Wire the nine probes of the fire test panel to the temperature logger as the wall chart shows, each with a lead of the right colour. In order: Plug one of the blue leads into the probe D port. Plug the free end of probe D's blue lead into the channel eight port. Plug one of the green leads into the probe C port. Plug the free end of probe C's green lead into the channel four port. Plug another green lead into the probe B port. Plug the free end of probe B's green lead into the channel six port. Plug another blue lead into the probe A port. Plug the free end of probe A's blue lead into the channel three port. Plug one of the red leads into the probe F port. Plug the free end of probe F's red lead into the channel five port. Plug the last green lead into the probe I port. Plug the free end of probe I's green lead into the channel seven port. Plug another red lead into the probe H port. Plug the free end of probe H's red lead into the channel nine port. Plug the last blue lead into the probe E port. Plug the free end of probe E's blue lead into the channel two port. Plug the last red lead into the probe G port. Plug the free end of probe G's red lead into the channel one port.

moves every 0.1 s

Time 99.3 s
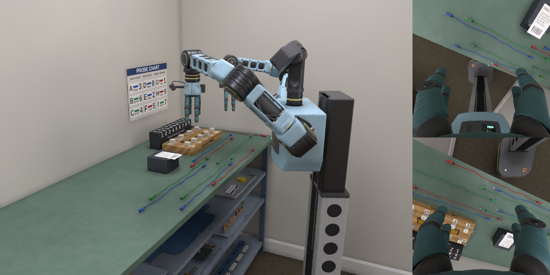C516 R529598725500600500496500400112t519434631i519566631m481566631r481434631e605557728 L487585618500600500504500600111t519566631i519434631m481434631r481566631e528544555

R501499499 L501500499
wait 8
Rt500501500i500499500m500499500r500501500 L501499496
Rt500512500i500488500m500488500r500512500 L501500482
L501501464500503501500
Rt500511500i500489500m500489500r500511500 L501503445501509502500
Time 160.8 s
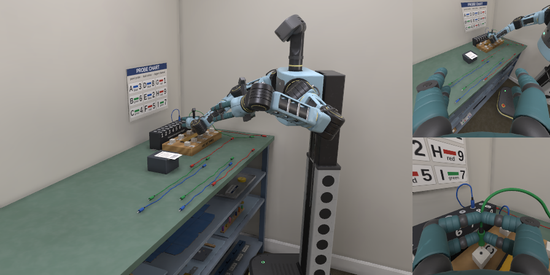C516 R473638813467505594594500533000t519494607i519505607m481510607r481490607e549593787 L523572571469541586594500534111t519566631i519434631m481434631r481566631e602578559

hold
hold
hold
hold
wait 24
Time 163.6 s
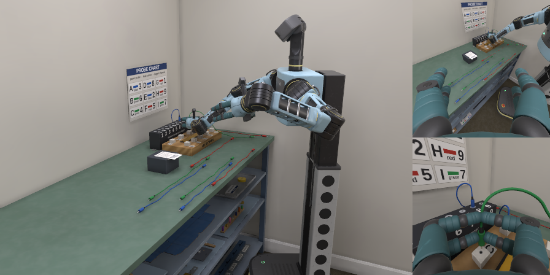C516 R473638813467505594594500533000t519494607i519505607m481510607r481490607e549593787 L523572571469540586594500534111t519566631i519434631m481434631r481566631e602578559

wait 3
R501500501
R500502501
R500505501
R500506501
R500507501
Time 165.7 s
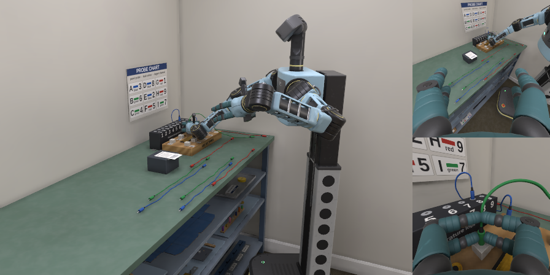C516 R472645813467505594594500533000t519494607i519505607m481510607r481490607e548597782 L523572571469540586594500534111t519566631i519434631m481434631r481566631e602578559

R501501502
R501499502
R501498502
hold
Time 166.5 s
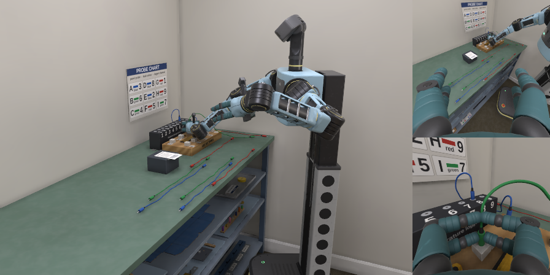C516 R472645813467505594594500533000t519494607i519505607m481510607r481490607e548597783 L523572571469540586594500534111t519566631i519434631m481434631r481566631e602578559

Rt500490501i500510501m500505501r500495501
R501500501t500488502i500513502m500508502r500492502
Rt500488501i500514502m500509502r500492501
Rt500494501i500508502r500493502
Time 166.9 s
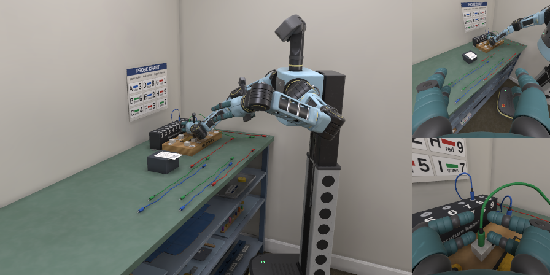C516 R472645813467505594594500533020t519482609i519518609m481518609r481482609e548597783 L523572571469540586594500534111t519566631i519434631m481434631r481566631e602578559

R501500501t500498500i500503500m500503500r500497500
Rm500500501r500499500
R502498497t500501500i500499500m500499500r500501500
R504496491
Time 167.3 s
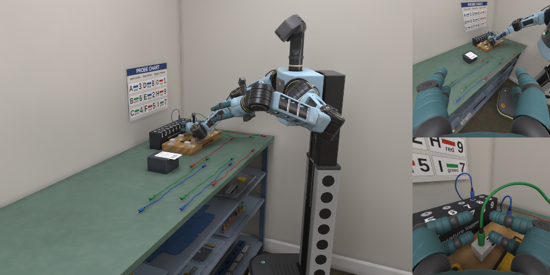C516 R473645813467505594594500533022t519481609i519519609m481519609r481481609e548597783 L523572571469540586594500534111t519566631i519434631m481434631r481566631e602578559

R506490487
R508483486
R510479482495501504500
R513478476487502510500
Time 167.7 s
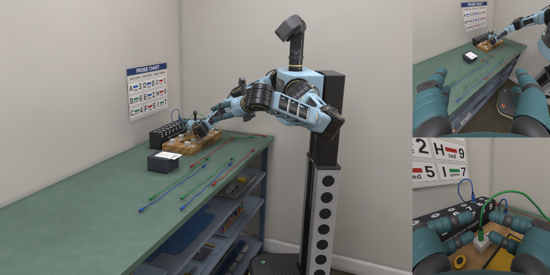C516 R475640807467507594594503533021t519482609i519518609m481519609r481481609e549595786 L523572571469540586594500534111t519566631i519434631m481434631r481566631e602578559

R514482466477503518500
R512486458470504525500
R507488452465504530500
R502489450464505533500
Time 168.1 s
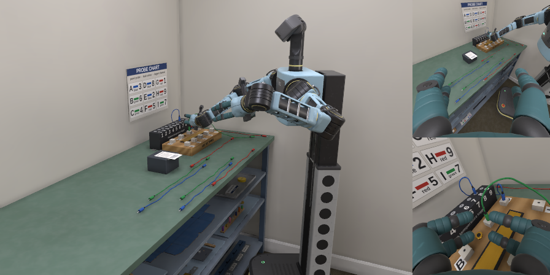C516 R478636795466527590591533525021t519482609i519518609m481519609r481481609e552592791 L523572571469540586594500533111t519566631i519434631m481434631r481566631e602578559

R497489450463506534500
R495489452462508534500
R494489455462510534500
R494489458461512533500
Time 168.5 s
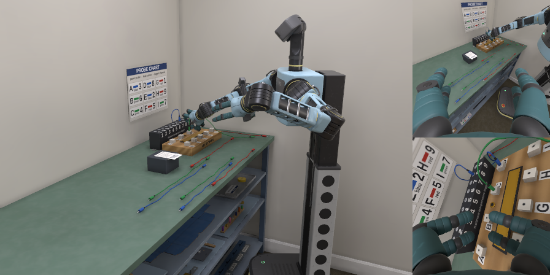C516 R477632776456551574567573490021t519482609i519518609m481519609r481481609e553594790 L523572571469540586594500534111t519566631i519434631m481434631r481566631e602578559

R495488463461514531500
R496489467461515529500e503506499
R498490473461518527500
R499491479461520525500
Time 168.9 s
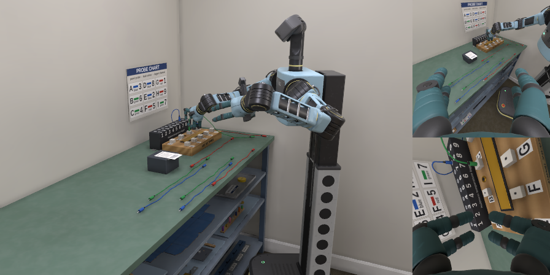C516 R475629764449565556535575444021t519482609i519518609m481519609r481481609e554596790 L523572571469540586594500534111t519566631i519434631m481434631r481566631e602578559

R502494486460523522500
R504496492460525520500
R507500499461527517500
R510504506462530514500
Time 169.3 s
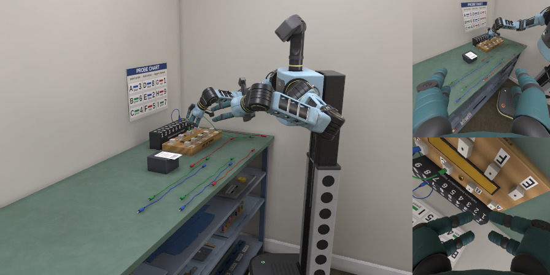C516 R476628761447576539498545411021t519482609i519518609m481519609r481481609e559600792 L523572571469540586594500534111t519566631i519434631m481434631r481566631e602578559

R514509514463532511500
R519513521464534509500
R525519527466536506500
R531524533467538503500
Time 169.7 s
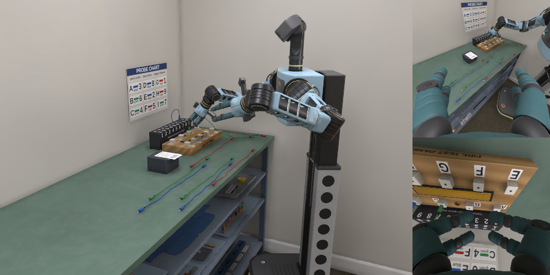C516 R483633767452584525458503409021t519482609i519518609m481519609r481481609e568602796 L523572571469540586594500534111t519566631i519434631m481434631r481566631e602578559

R537528539469540499500
R544530543471540497500
R550531545475540495500
R554530545478538493500
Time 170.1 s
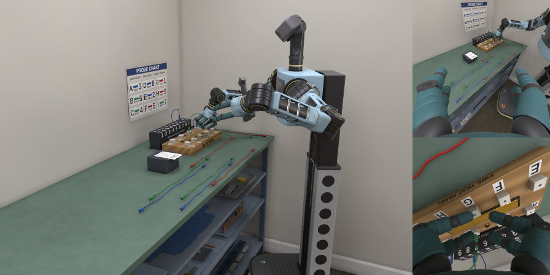C516 R497644781465592515422479441021t519482609i519518609m481519609r481481609e584600804 L523572571469540586594500533111t519566631i519434631m481434631r481566631e602578559

R556528543481536492500e546478515
R558525541483534491500e548487507
R560522540486533490500e550503497
R565519541487533490500e552514487
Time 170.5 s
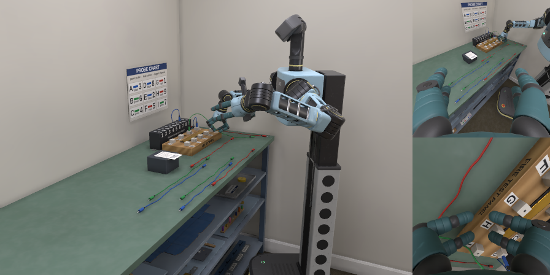C516 R516652795478597506404480480021t519482609i519518609m481519609r481481609e601595808 L523572571469540586594500534111t519566631i519434631m481434631r481566631e602578559

R568516542489534489500
R571512542491534489500
R572508541492535489500
R573504540493535490500
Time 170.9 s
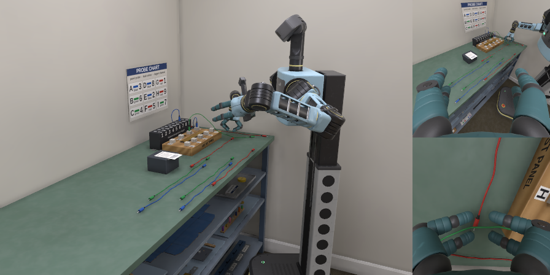C516 R540656809490600501403490522021t519482609i519518609m481519609r481481609e619601801 L523572571469540586594500534111t519566631i519434631m481434631r481566631e601578559

R573500539495536491500
R573495538496537492500
R569492537498538493500
R563491535500538495500
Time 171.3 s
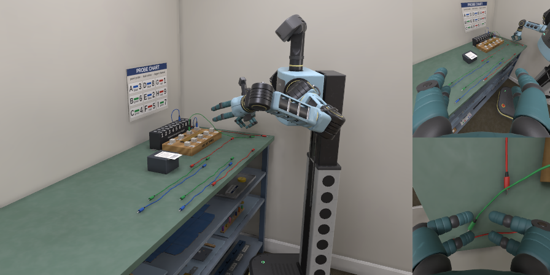C516 R563653822497600498421499561021t519482609i519518609m481519609r481481609e632603792 L523572571469540586594500534111t519566631i519434631m481434631r481566631e601578559

R550497528502531496500
R534506519502522497500e513501488
R518510510
hold
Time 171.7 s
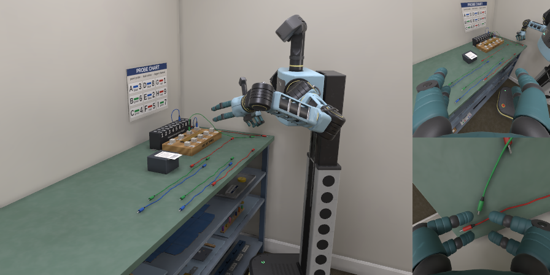C516 R574654829499600500438499578021t519482609i519518609m481519609r481481609e638604787 L523572571469540586594500534111t519566631i519434631m481434631r481566631e601578559

hold
R501501500500501500500
hold
hold
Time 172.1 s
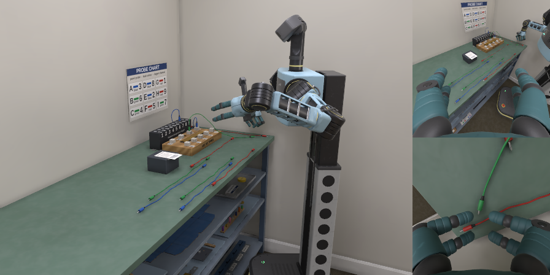C516 R574655829499600500439499579021t519482609i519518609m481519609r481481609e638604786 L523572571469540586594500534111t519566631i519434631m481434631r481566631e601578559

R496506498500504500500t500505500i500495500m500495500r500505500
R491513495500509500500
R485522492500515499500t500505500i500495500m500495500r500505500
R482527490500519499500t500501499i500498499m500498499r500502499
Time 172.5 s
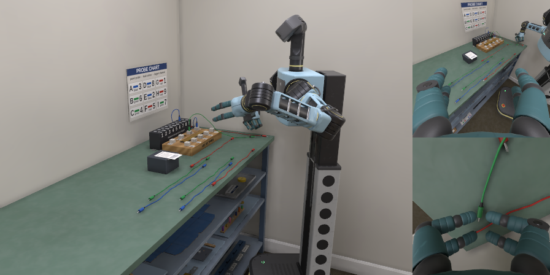C516 R571660827500600500448500585011t519487609i519514609m481514609r481486609e636606786 L523572571469541586594500534111t519566631i519434631m481434631r481566631e601578559

R484529491500517500500t500504497i500494496m500494496r500507496
R489528494500512500500t500502499i500498498m500497498r500503498
R494523497t500504498i500494497m500494497r500506497
R498518498t500498502i500502502m500502502r500498502
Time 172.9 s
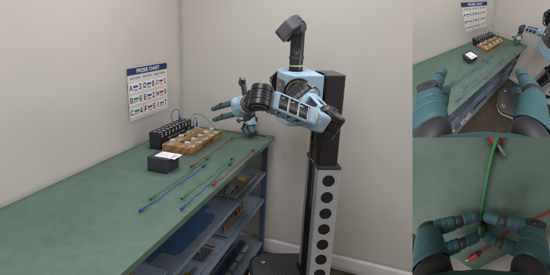C516 R567669825501600500460500592004t519490607i519510606m481510606r481491607e632610786 L523572571469541586594500534111t519566631i519434631m481434631r481566631e601578559

R500514500500501501500t500499502i500501502m500502502r500498502
R501512500
R500508501
Rm500500501
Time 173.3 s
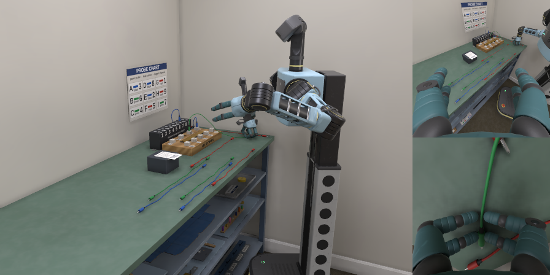C516 R567672825500600500461500592007t519488609i519511608m481512608r481488608e632611785 L523572571469540586594500534111t519566631i519434631m481434631r481566631e601578559

Rr500500501
Rm500500502
hold
hold
R501504500m500499502
Rr500500501
Rt500499501
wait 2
R501505500t500504501i500496501m500500501
R501506500
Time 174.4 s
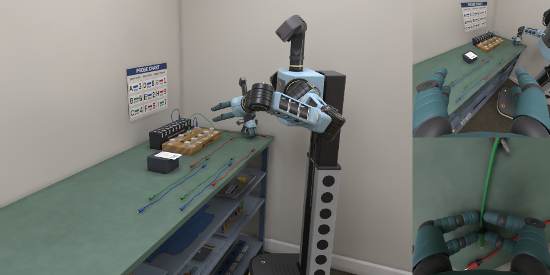C516 R567672825500600501460499592004t519490609i519510609m481512609r481488609e632611785 L523572571469540586594500534111t519566631i519434631m481434631r481566631e601578559

Rt500505500i500495500
Rt500505500i500495500
Rt500505500
Rt500500501i500499500m500499500
Rt500504497i500493495m500493496r500507496
R500504501t500507494i500487490m500487491r500513491
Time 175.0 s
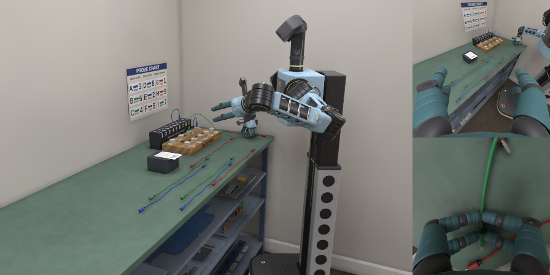C516 R567672824500600500460499592000t519494608i519507608m481512608r481489608e632611785 L523572571469540586594500534111t519566631i519434631m481434631r481566631e601578559

R500497501t500510491i500484486m500483487r500517487
R500490501
R498482500r500515488
R493476498i500486488m500485488
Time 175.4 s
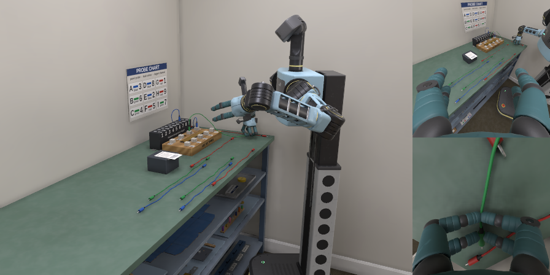C516 R567668825500600500461500592000t519495608i519506608m481510608r481490608e632611785 L523572571469541586594500534111t519566631i519434631m481434631r481566631e601578559

R481469492498497504500
R467463487496495509500
R454459483494492512500e482500513
R445458480493491513500
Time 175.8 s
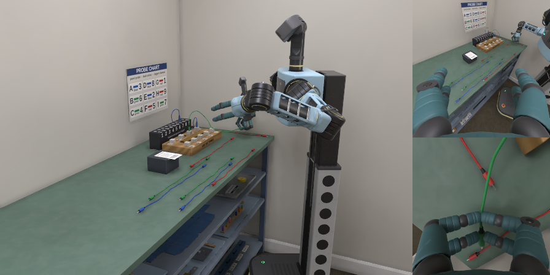C516 R555656820491599496455499589000t519495608i519506608m481510608r481490608e629611788 L523572571469540586594500534111t519566631i519434631m481434631r481566631e601578559

R439458480492490513500
R436459480492491513500
R434461481491493514500
R434462483491496515500
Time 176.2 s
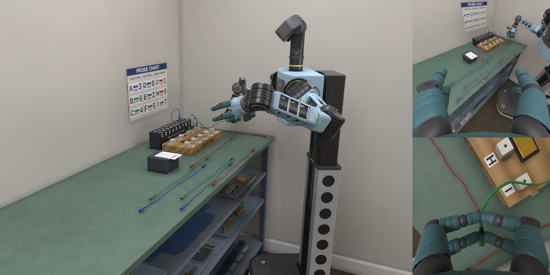C516 R533642813477596485447500585000t519495608i519506608m481510608r481490608e616610795 L523572571469541586594500534111t519566631i519434631m481434631r481566631e601578559

R433463485490500518500
R432464487489502520500
R431465489487506522500
R431466491486509524500e465504500
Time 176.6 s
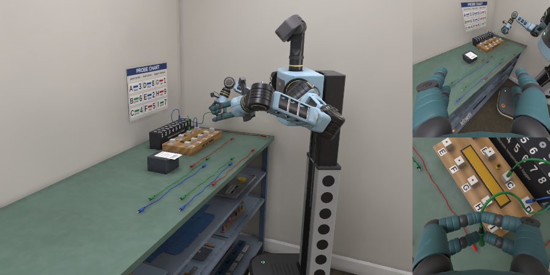C516 R509630808457587474449500586000t519495608i519506608m481510608r481490608e602610798 L523572571469541586594500534111t519566631i519434631m481434631r481566631e601578559

R430467493486512528500
R430468495486515531500
R429470496487519535500t500509493
R429473497488523537500
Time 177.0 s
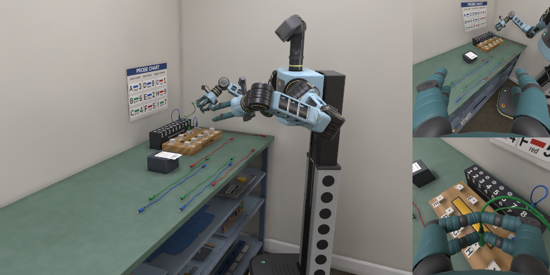C516 R485619805427562472465500594000t519495607i519506608m481510608r481490608e591614795 L523572571469541586594500534111t519566631i519434631m481434631r481566631e602578559

R429478496490526539500
R429484495493528539500
R428493494496530536500
R426502493499530531500
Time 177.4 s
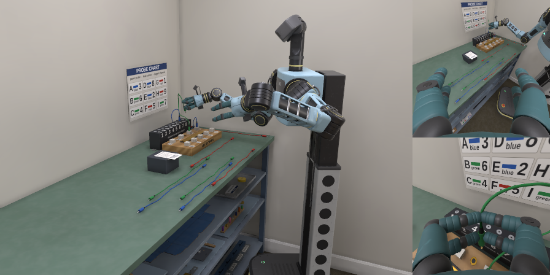C516 R459614805403524496496501600000t519495607i519506608m481510608r481490608e581624780 L523572571469541586594500534111t519566631i519434631m481434631r481566631e602578559

R428515491501526523500
R435526488502520516500
R452532489502512509500
R470534493
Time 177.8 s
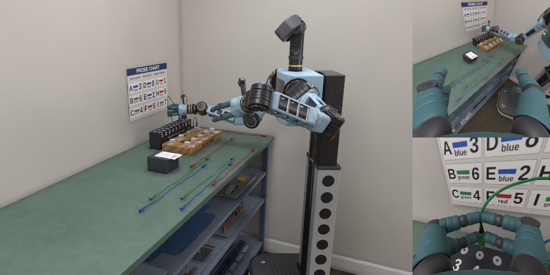C516 R438621802402507516516501599000t519495607i519506608m481510608r481490608e565624767 L523572571469541586594500534111t519566631i519434631m481434631r481566631e602578559

R486530498501503502500
R494526501
R499517502
hold
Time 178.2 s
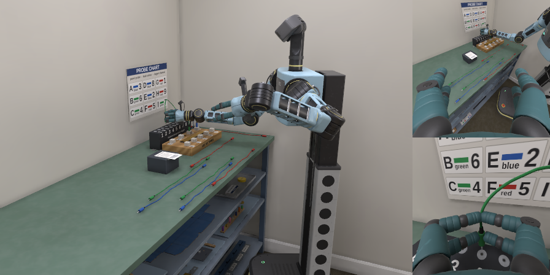C516 R436629801402505518518500598000t519495607i519506608m481510608r481490608e563621771 L523572571469540586594500534111t519566631i519434631m481434631r481566631e602578559

hold
hold
hold
R501500501
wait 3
